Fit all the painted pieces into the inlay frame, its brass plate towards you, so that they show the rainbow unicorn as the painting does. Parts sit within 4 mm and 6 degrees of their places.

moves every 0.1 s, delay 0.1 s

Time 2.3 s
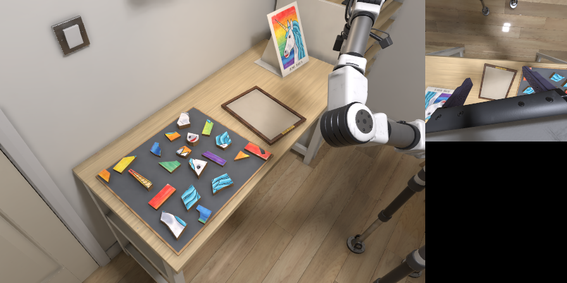C547 R602634446500600499460499408110e576611366

hold
B501501500
B502504498
B504508496
B506513494
B509517492
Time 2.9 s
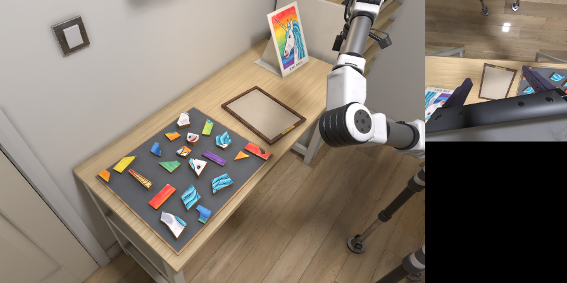C547 R602634445500600499460499409110e575611366

B511521490
B514525489
B515529488
B517532486
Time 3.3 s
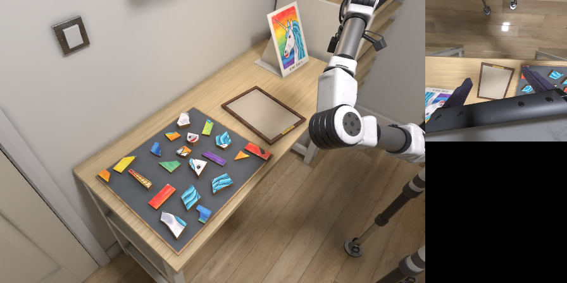C547 R597634442500600499457499410110e568611364

B519535484
B520537482
B521540482
B522542481
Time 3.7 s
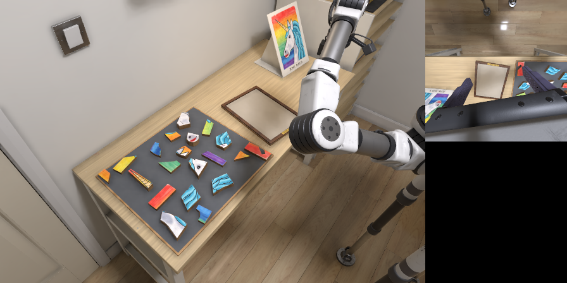C547 R588634438500600499453499412110e555611360

B524544480
B525545479
B525546479
B525546479
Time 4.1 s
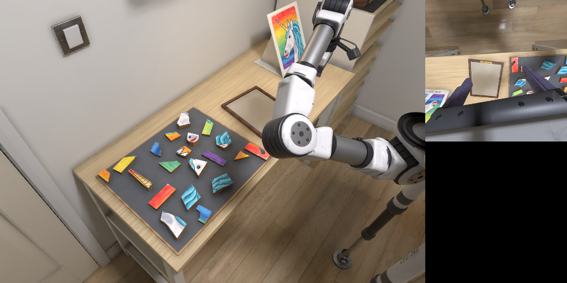C547 R576634433500600499448499414110e539611357

B525547479
B525546479
B525546479
B524544479
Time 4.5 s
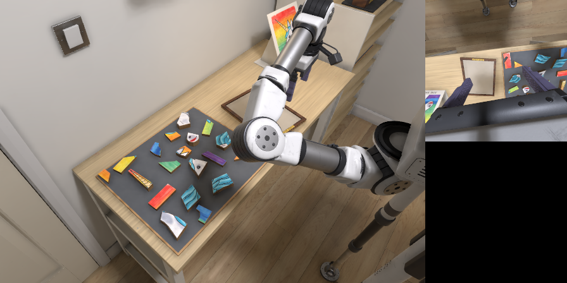C547 R563634427500600499443499418110e522611354

B523543480
B522541481
B521539483
B520536484
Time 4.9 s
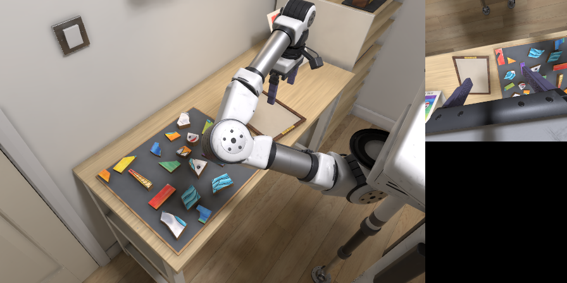C547 R551634424500600499439499421110e506611353

B518533485
B516530486
B514527488
B512524489
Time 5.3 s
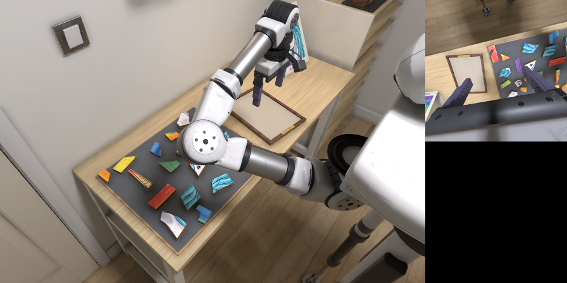C547 R542634421500600499435499424110e493611353

B510519491
B508515493
B506511495
B503507497
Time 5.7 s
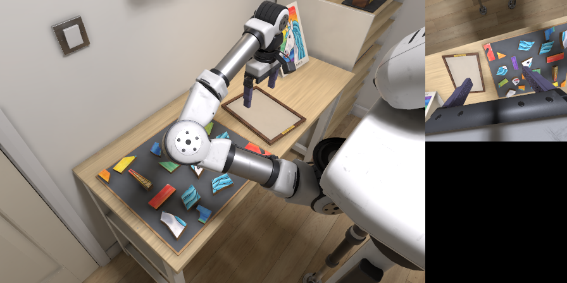C547 R536634420500600499433499426110e486611353

hold
hold
hold
hold
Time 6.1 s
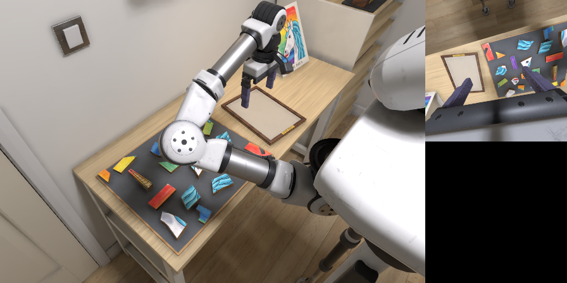C547 R535634420500600499433499426110e484611352

R498501500500500500460e501497496
R496503501500500500460e502494492
R489508501500500500460e501495486
R480515502500500500460e499500483
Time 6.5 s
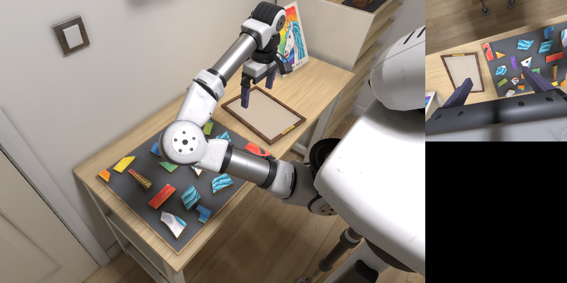C547 R534634420500600499433499426102e485610351

R468525504500500500469e498503476
R457533505500499500500e496511476
R446539506e496513474
R437542508e496515477
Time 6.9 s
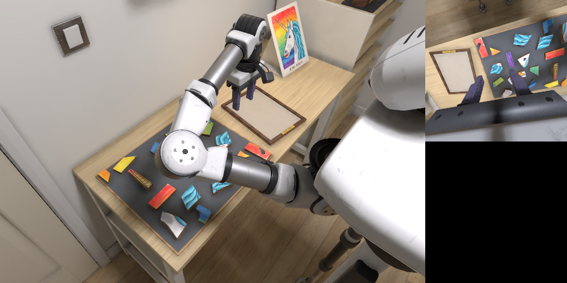C547 R522644421500600499433499426056e484611343

R430544508e495520483
R428544508501499500500e493527490
R427544509
R427544509501499501500
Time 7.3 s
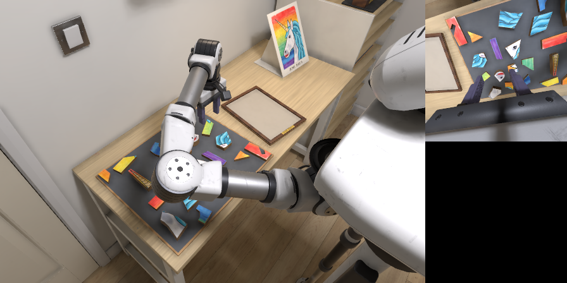C547 R495661424501600499434500425056e482620336

R429545509500499501500
R432545508
R441543507500499501500
R451539506
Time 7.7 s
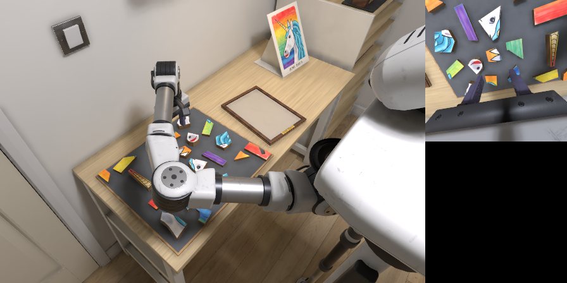C547 R466679428501600499435500424056e479631338

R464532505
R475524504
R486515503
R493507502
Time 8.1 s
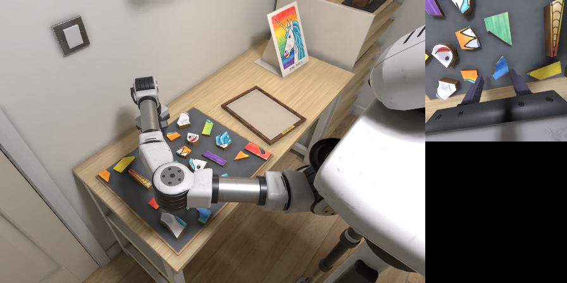C547 R450693429501600499435499424056e478638343

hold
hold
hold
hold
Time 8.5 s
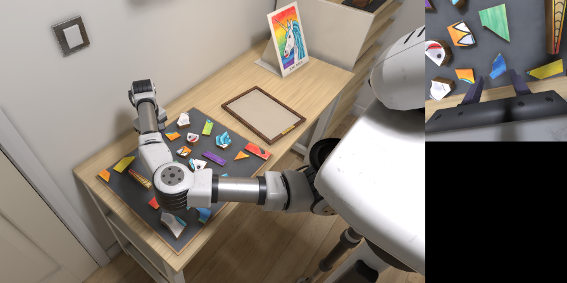C547 R448695430500600499435499424056e478639344

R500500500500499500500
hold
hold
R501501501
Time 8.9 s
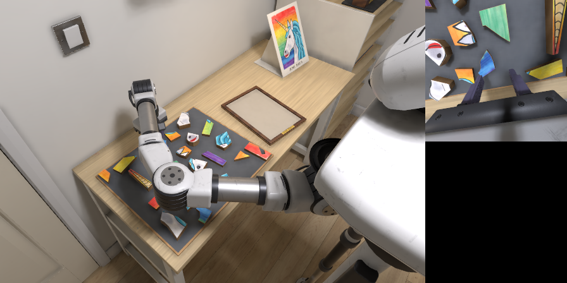C547 R448695430500600499436499423056e478639344

R502501502
R504503502
R504505502500501500500
R504509502
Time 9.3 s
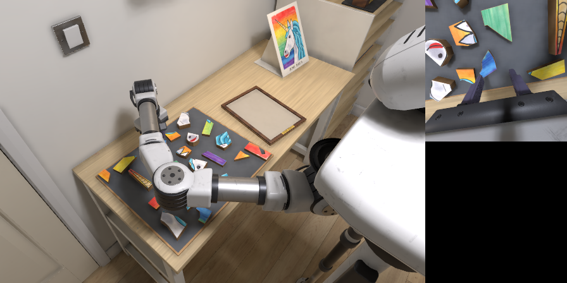C547 R449696431500600499436499423056e478639344

R504511503
R504512502
R502511502499500501500
R501511501
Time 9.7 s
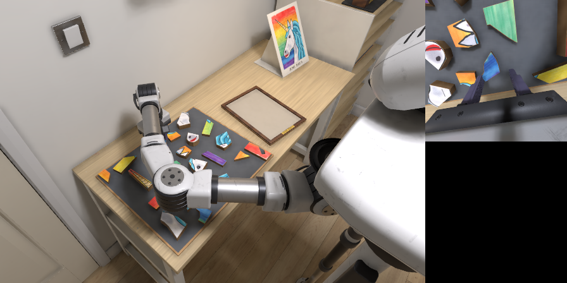C547 R451700431500600499435499424056e478641344

R500510500500500500500
R500509499
R500506500
R500506500
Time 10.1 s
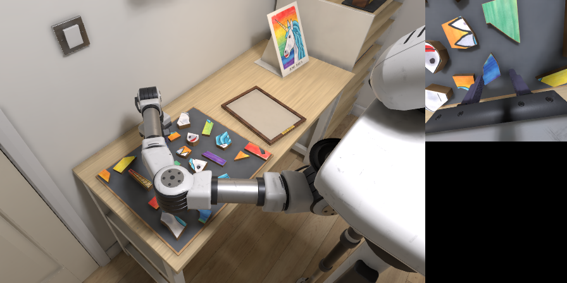C547 R451703431499600499435499424056e478643345

hold
R500506500499500500460
R500506500499500500460
R500506500499500500460
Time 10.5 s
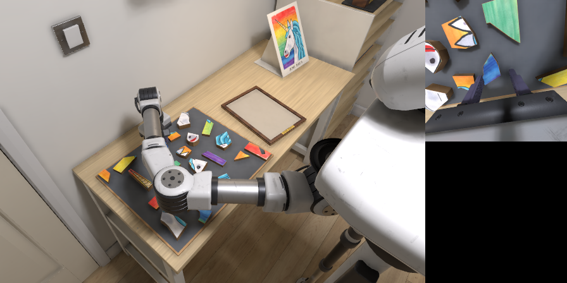C547 R451703432500600499435499424055e478643344

R499506498499500501460
R498506498499500501465
R500506500499500500500
hold
